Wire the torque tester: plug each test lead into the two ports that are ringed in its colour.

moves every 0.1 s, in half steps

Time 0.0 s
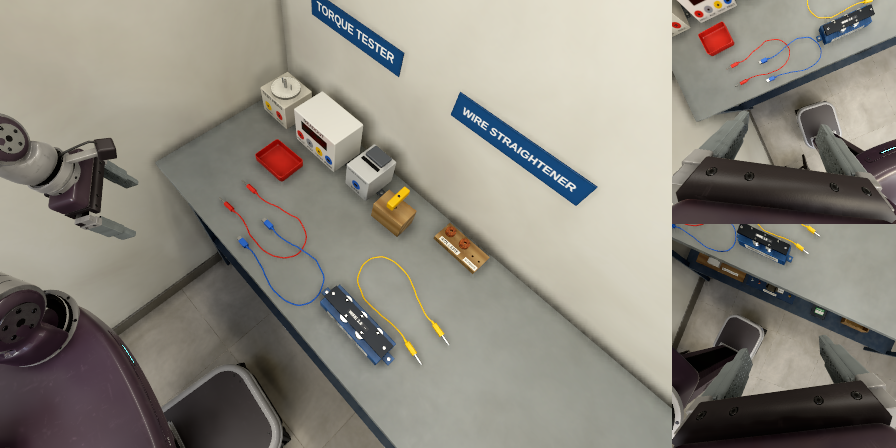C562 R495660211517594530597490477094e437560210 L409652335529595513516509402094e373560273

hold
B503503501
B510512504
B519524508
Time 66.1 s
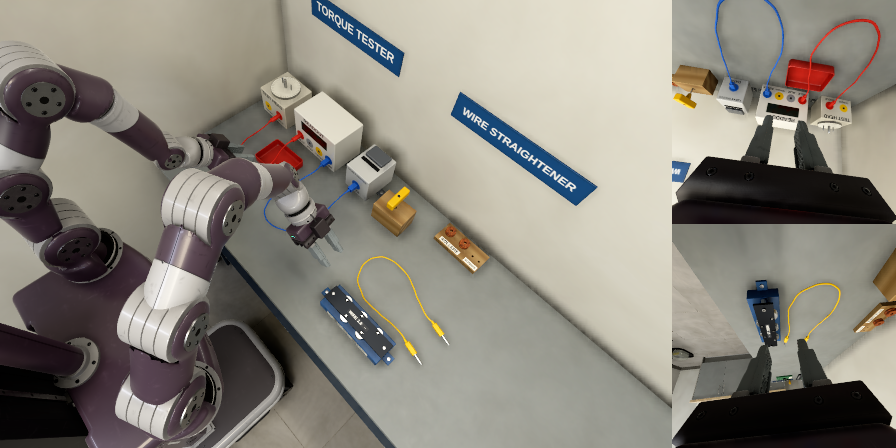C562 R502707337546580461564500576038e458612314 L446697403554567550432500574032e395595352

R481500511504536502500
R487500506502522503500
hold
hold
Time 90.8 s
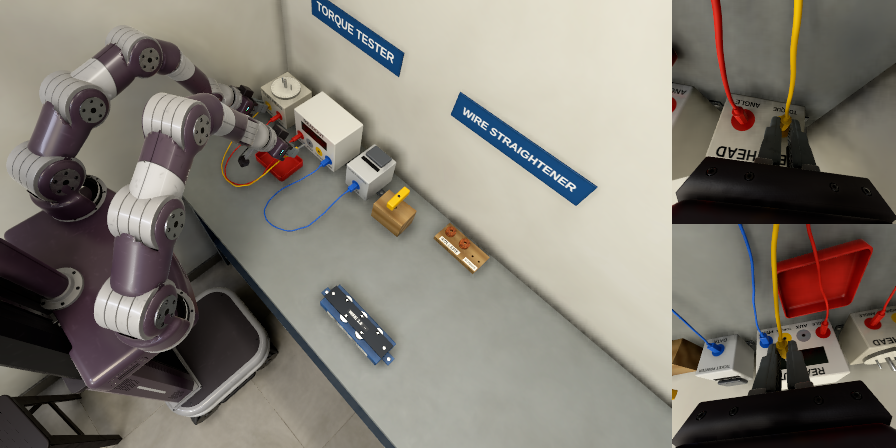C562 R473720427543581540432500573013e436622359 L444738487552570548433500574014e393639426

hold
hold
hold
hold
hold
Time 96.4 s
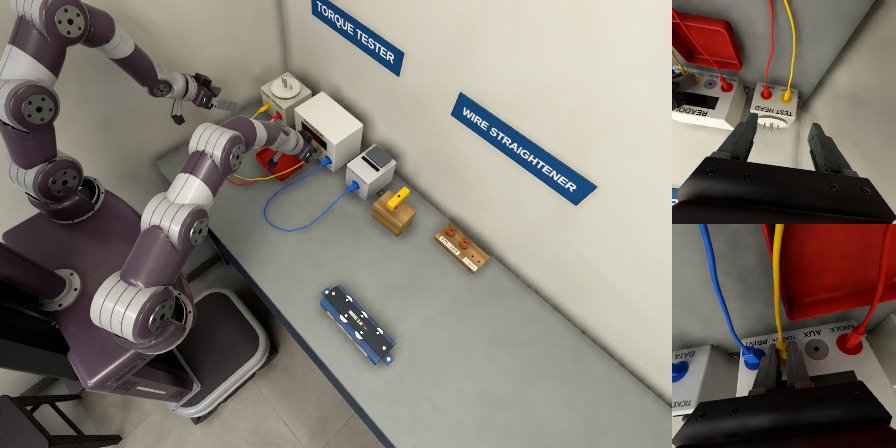C562 R488738440543581540431500573013e446647367 L423708464552571548432500574071e377606408

R518490515
R513492508
R506496501503500498500
R500498497502502499500
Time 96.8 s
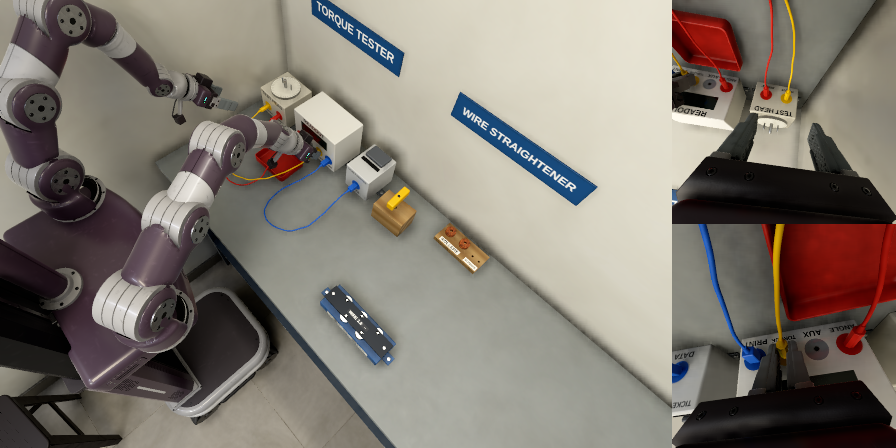C562 R488738440543581541431500573013e446646367 L423708464552571548432500574071e377606408

R498498494500502500500
R498498494
hold
hold
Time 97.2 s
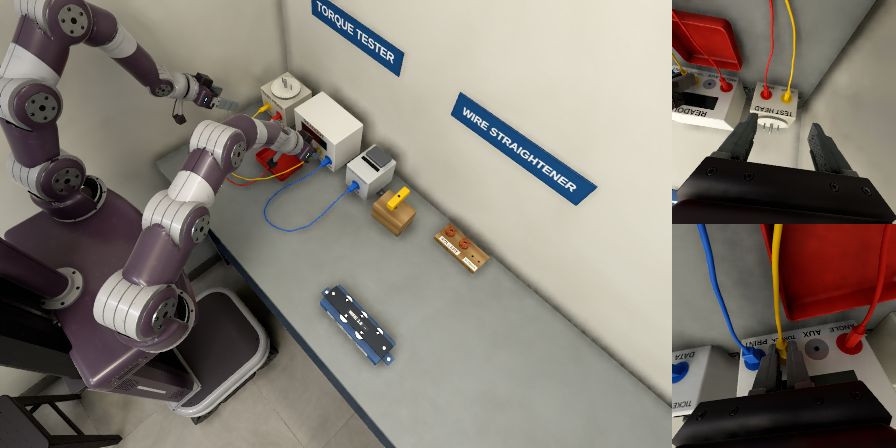C562 R488738440543581541432499573013e445646367 L423708464552571548432500574071e377605408

hold
R498498494500500500518
hold
hold
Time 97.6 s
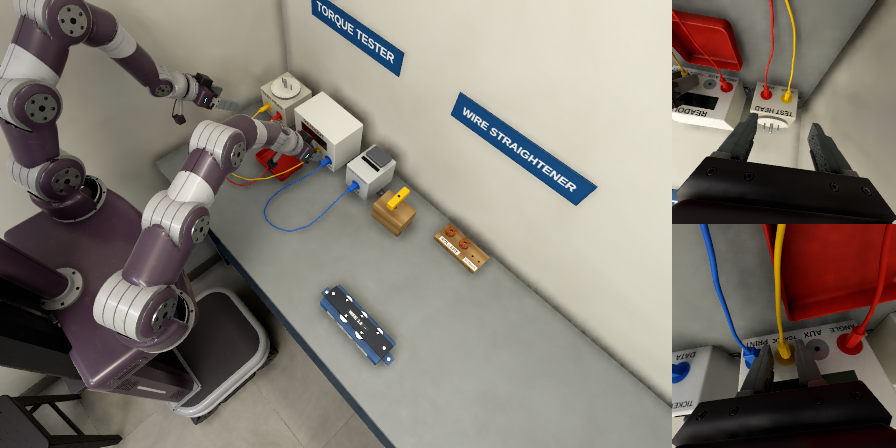C562 R488738440543581541432499573031e445646367 L423708464552571548432500574071e377605408

hold
hold
hold
R482470481
R465440464
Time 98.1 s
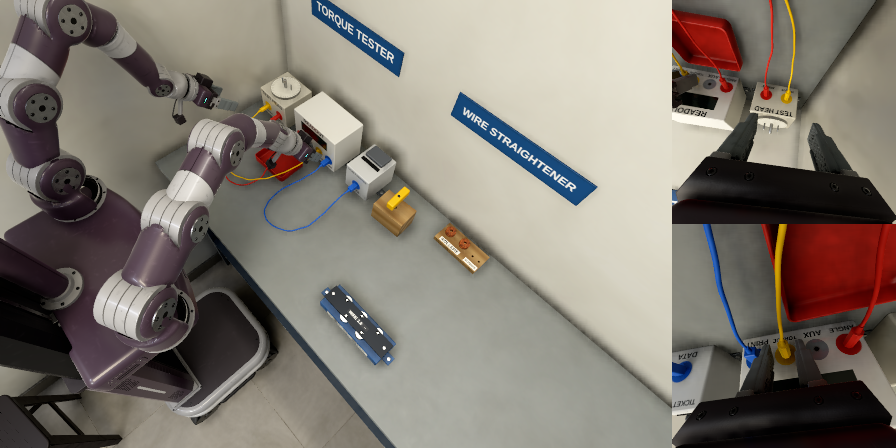C562 R487736439543581541432499573031e444642367 L423708464552571548432500574071e377605408

R451426451502500496500
R446426445504500495538
R442428443505500494500
R443430440509502491500
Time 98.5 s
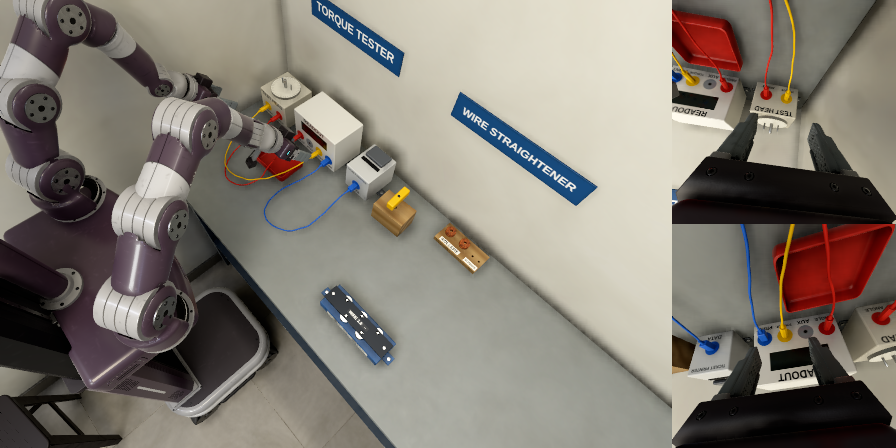C562 R476720428546578543431500573069e437623359 L423708464552571548432500574071e377605408

R442436443509502491500
R448440446507500493500
R456452455504500492500
R469466466504500495500
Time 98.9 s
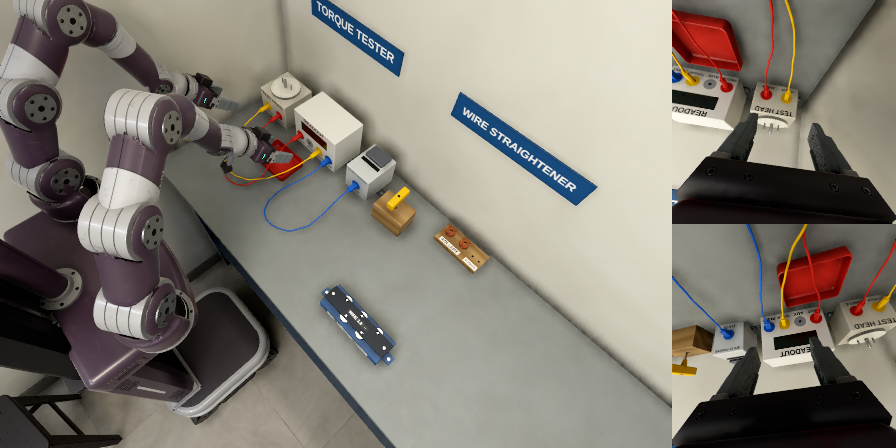C562 R464708418550572548431500573069e428610350 L423708464552571548432500574071e377606408

R483482480
hold
R499498496
hold
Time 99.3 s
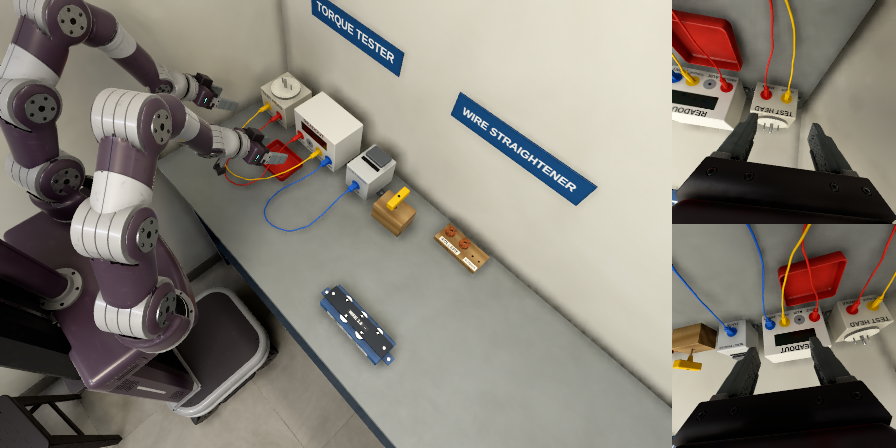C562 R462706416551571548431500573069e426608348 L423708464552571548432500574071e377606408

hold
R499498496502500499500
hold
hold
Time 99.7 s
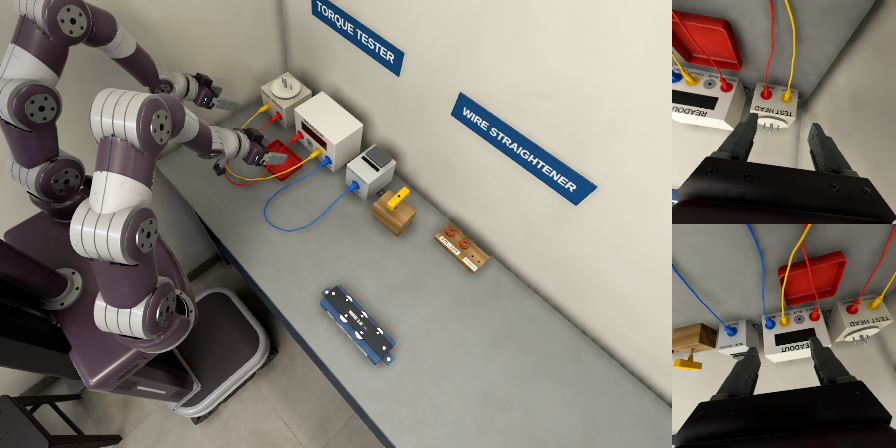C562 R462706415551571549431499573069e426608347 L423708464552571548432500574071e377606408

hold
hold
hold
hold
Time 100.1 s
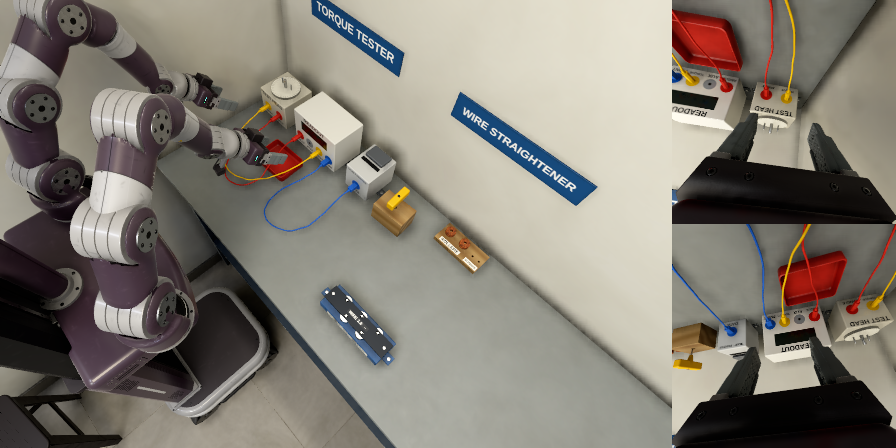C562 R462706415551571549431500573069e426608348 L423708464552571548432500574071e377606408

hold
hold
hold
hold
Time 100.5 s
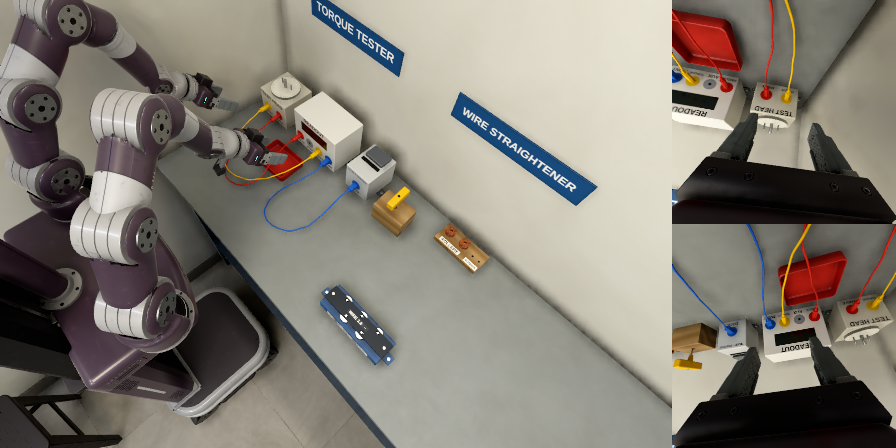C562 R462706415551571549431500573069e426608348 L423708464552571548432500574071e377606408

done
